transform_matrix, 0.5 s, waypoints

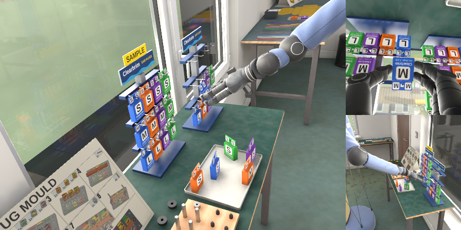R 858 -363 183, 83 16 -53, -19 98 1, 49, tips 0 -37 176, 15 34 178, -15 34 178. Base. Camera 325 494 692, 57 -65 -50, -80 -59 -13
matrix: -0.525 -0.186 0.830 0.858 -0.095 0.982 0.161 -0.363 -0.845 0.005 -0.534 0.183; gripper: 0.049; thumb: 0.000 -0.037 0.176; index: 0.015 0.034 0.178; middle: -0.015 0.034 0.178
base: 0.000 0.000 0.000

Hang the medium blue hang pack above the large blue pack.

matrix: -0.331 -0.204 0.922 0.889 -0.055 0.979 0.197 -0.358 -0.942 0.014 -0.335 0.175; gripper: 0.034; thumb: 0.000 -0.029 0.175; index: 0.015 0.028 0.177; middle: -0.015 0.028 0.177
base: 0.000 0.000 -0.001
